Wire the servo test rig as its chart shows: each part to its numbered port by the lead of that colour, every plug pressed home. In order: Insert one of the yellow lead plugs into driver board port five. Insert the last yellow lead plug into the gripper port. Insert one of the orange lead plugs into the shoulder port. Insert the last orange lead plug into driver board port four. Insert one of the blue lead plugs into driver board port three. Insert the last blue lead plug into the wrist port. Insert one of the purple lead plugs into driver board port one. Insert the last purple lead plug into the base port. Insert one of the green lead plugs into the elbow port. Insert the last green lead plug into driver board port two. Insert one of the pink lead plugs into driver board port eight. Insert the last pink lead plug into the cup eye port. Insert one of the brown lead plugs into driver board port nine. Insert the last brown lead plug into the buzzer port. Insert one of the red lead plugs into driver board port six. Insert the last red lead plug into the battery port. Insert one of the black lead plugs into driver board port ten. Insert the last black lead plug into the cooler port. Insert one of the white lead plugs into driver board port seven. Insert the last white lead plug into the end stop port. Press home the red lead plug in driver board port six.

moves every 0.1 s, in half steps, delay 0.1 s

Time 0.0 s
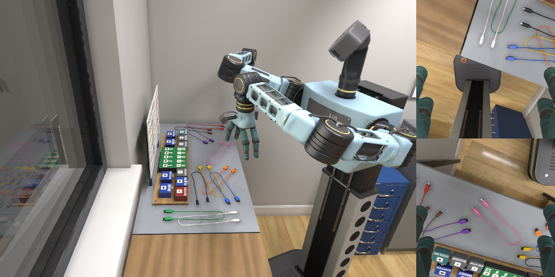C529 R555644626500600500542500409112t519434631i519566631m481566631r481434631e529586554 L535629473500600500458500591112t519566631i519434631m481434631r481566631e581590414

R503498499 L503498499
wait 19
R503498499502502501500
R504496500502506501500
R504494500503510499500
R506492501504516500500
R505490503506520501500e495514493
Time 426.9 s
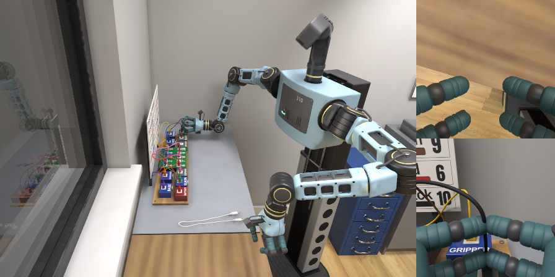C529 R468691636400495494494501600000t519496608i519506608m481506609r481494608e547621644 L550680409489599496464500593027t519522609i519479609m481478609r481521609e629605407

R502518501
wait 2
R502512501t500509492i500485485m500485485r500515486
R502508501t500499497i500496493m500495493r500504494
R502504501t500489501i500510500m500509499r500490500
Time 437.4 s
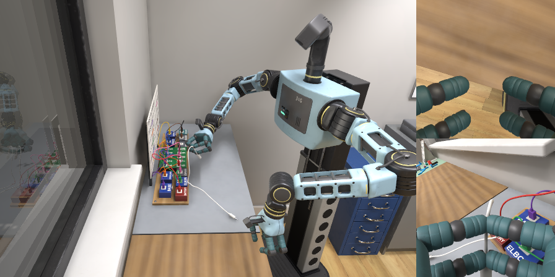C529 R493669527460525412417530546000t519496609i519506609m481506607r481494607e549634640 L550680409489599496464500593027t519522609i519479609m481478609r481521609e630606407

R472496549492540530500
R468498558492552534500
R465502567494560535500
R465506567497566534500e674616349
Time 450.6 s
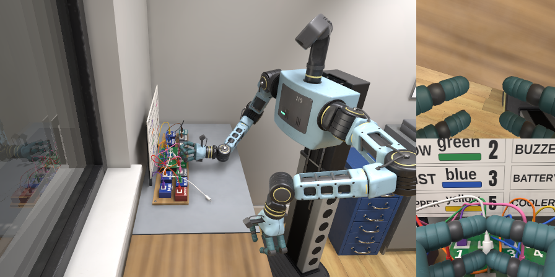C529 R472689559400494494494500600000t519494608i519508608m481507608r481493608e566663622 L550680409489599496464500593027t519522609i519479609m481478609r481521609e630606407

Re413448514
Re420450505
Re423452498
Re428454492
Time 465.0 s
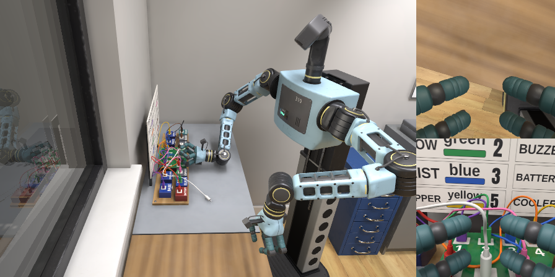C529 R473691558401488493494495600024t519480609i519520609m481522609r481478609e540650621 L549680409489599496464500593027t519522609i519479609m481478609r481521609e630606407

R588486507e514498516
R591482504498500499500r500501500
R580474481493490488500
R561466456486480473500
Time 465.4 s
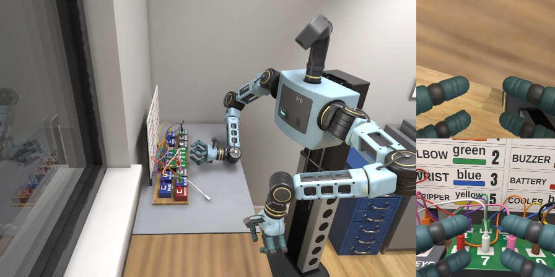C529 R488689559401489493493495600026t519479609i519521609m481521609r481478609e543649625 L550680409489599496464500593027t519522609i519479609m481478609r481521609e630606407

R540468440480468459500
R526476433475462450500
R516484435476460444500
R512492435477458442500
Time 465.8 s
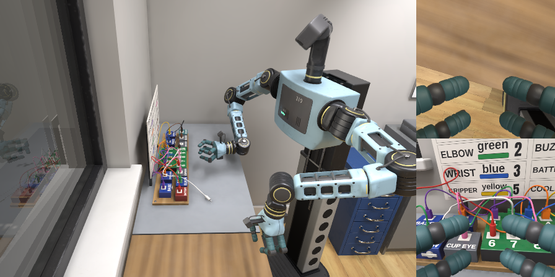C529 R496684550403509477478509597026t519479609i519521609m481521609r481479609e543644630 L550680409489599496464500593027t519522609i519479609m481478609r481521609e630606407

R511496436475458441500
R509500435473458440500
R509502435472462440500
R509504435472466438500
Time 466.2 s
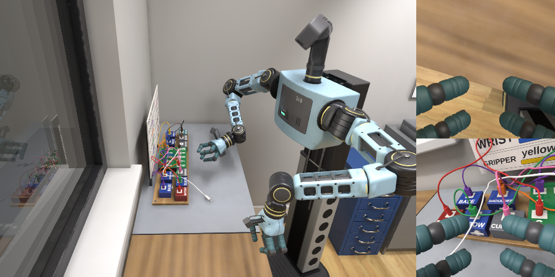C529 R498684537420536452463533587026t519479609i519521609m481521609r481479609e541635634 L550680409489599496464500593027t519522609i519479609m481478609r481521609e630606407

R509508435472472438500
R508510437475480437500
R506510441481488439500
R504510446489496441500
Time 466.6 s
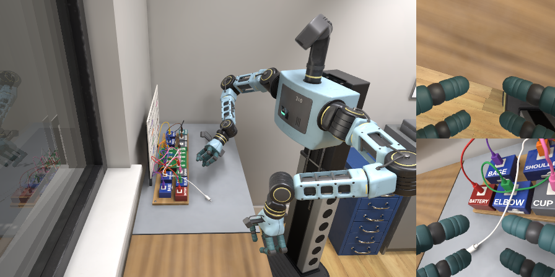C529 R500687525446552433467560573026t519479609i519521609m481521609r481479609e537631633 L550680409489599496464500593027t519522609i519479609m481478609r481521609e630606407

R504514451498504444500
R504518455507512445500
R506522461517518446500
R507526463527524444500
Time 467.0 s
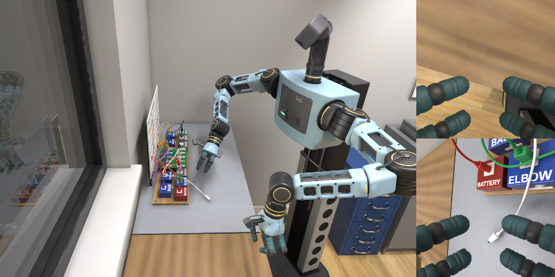C529 R501690515468567433495569572026t519479609i519521609m481521609r481479609e527630623 L550680409489599496464500593027t519522609i519479609m481478609r481521609e630606407

R507526468537528447500
R507526472544532450500e450494398
R506526478550534456500e456492390
R507526481552536461500
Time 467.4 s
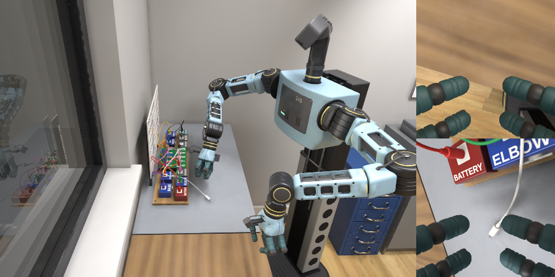C529 R502695510481585451525552582026t519479609i519521609m481521609r481479609e520630611 L550680409489599496464500593027t519522609i519479609m481478609r481521609e630606407

R507530486554538466500
R508532488553538473500
R506536492545532480500
R504536495533524487500
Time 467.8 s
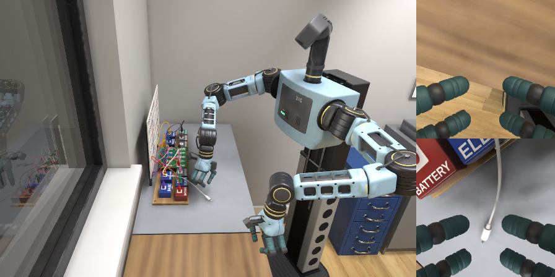C529 R503701508495599485552516584026t519479609i519521609m481521609r481479609e515630590 L550680409489599496464500593027t519522609i519479609m481478609r481521609e630606407

R504526500519514494500
hold
hold
hold
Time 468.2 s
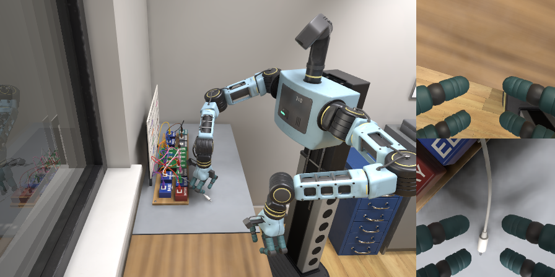C529 R504706507500600500562499579026t519479609i519521609m481521609r481479609e516632580 L550680409489599496464500593027t519522609i519479609m481478609r481521609e630606407

R499498502499500502500
R499500502501500503500t500504500i500495500m500496500r500505500
R499504502508502511500t500504498i500494497m500494497r500505497
R498510504516504521500t500504500i500496500m500496500r500504500
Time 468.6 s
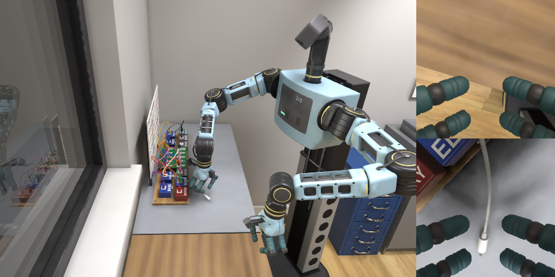C529 R504706507499600501562500579025t519480609i519520609m481520609r481479609e516632580 L550680409489599496464500593027t519522609i519479609m481478609r481521609e630606407

R498512504521506530500t500505498i500494497m500493497r500506497
R499514502523506531500t500500501i500501501m500501501r500499501
R499518502516504521500i500501501m500501501r500500501
R501524503t500498501
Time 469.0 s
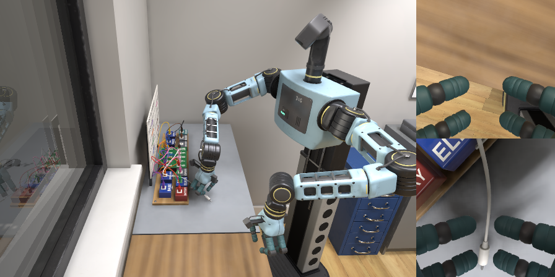C529 R503709508485598512564500577014t519485608i519515607m481514607r481485607e517631574 L550680409489599496464500593027t519522609i519479609m481478609r481521609e630606407

R501524503
R500518504r500500501
R501510503
hold
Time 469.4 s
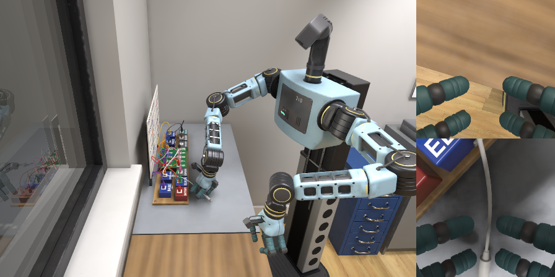C529 R503713508481597516565500576017t519483609i519517609m481516609r481484609e518633571 L550680409489599496464500593027t519522609i519479609m481478609r481521609e630606407

hold
hold
Rt500505500i500495500m500495500r500505500
hold
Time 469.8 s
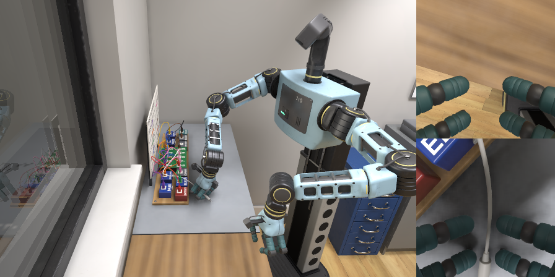C529 R503713508481597516565500576017t519483609i519516609m481516609r481484609e518633571 L550680409489599496464500593027t519522609i519479609m481478609r481521609e630606407

Rt500505500r500505500
Rt500505500i500495500m500495500r500505500
Rt500505500i500495500m500495500r500505500
Rt500505500i500495500r500505500
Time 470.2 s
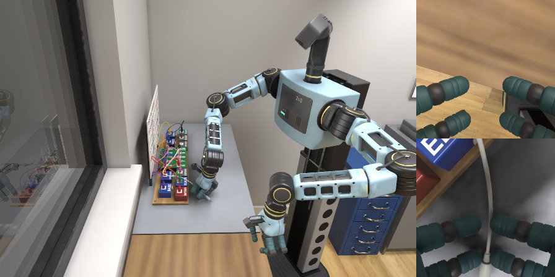C529 R503713508481597516565500576005t519490609i519511609m481511609r481490609e518633571 L550680409489599496464500593027t519522609i519479609m481478609r481521609e630606407

Rt500505500i500495500m500500501r500501500
Rt500505500i500495500m500501500r500500499
Rt500501500i500499500m500499499r500501499
Rt500501498i500498498m500496498r500504498
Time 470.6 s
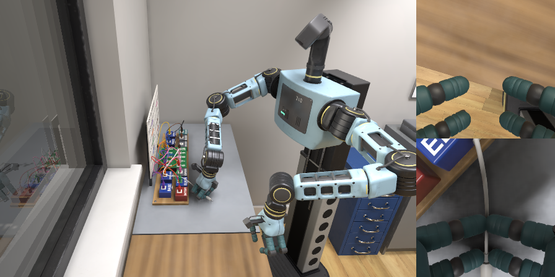C529 R503713508481597516565500576000t519495610i519507610m481510610r481491610e518633571 L550680409489599496464500593027t519522609i519479609m481478609r481521609e630606407

Rm500496498r500504498
Rt500502498i500497498m500496498r500504498
Rt500503498i500496497m500495497r500505497
hold
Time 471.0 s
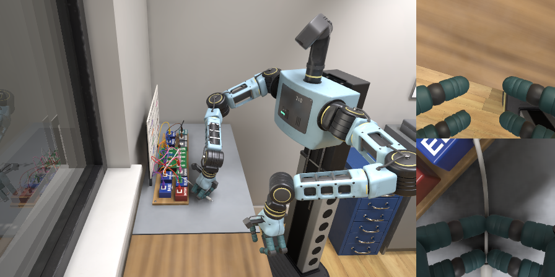C529 R503713508481597516565500576000t519494609i519507609m481509609r481492609e518633571 L550680409489599496464500593027t519522609i519479609m481478609r481521609e630606407

Rr500505497
hold
hold
hold
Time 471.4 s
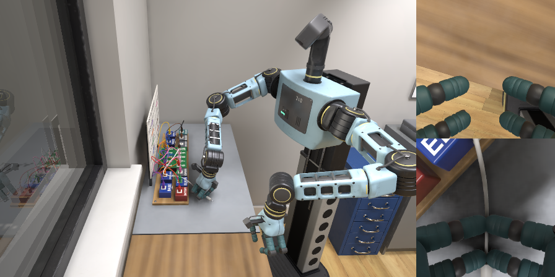C529 R503713508481597516565500576000t519495609i519507609m481507608r481494608e518633571 L550680409489599496464500593027t519522609i519479609m481478609r481521609e630606407

R503478504i500496497
R504454502499498502500t500503498i500495497m500496497r500504497
R507416503493494505500i500494497m500495497r500505497
R507392503484488510500t500501499i500498499m500498499r500502499
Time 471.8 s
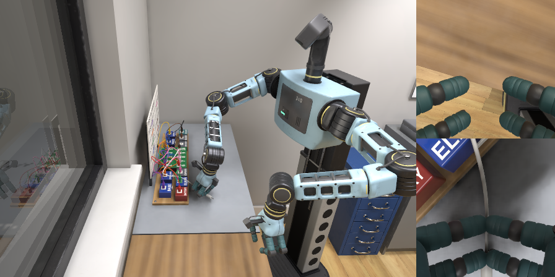C529 R503708508480597515564501577000t519495609i519506609m481507608r481494608e518632572 L550680409489599496464500593027t519522609i519479609m481478609r481521609e630606407

R502382505470480521500
R497390505458474531500e480446592
R492402507450470538500t500501499i500499498e490458607
R489412508448468539500
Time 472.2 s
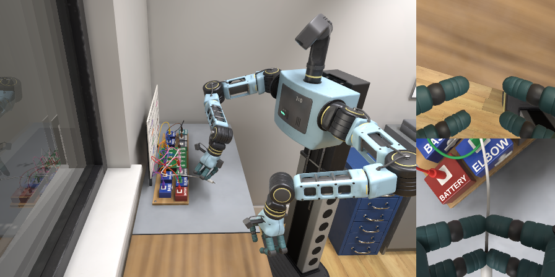C529 R503688508466594493552526581000t519494609i519507609m481507609r481494609e513624584 L550680409489599496464500593027t519522609i519479609m481478609r481521609e630606407

R488420510449468542500
R488426510448470544500
R489430513447472545500
R489432514448474548500r500501499
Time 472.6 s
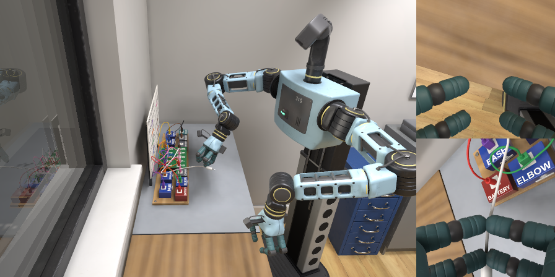C529 R500674508448574457526561575000t519494609i519507608m481507609r481494609e515619604 L550680409489599496464500593027t519522609i519479609m481478609r481521609e630606407

R489436517452476548500
R490438520455478547500
R493442523460482545500m500499499
R494446526466484543500
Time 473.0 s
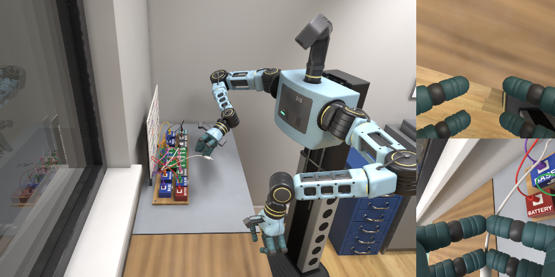C529 R497660511439538431492584553000t519494609i519507608m481507608r481494609e525622623 L550680409489599496464500593027t519522609i519479609m481478609r481521609e630606407

R494450530469488541500
R493452532472490540500
R495452538476492540500
R494452544478494541500
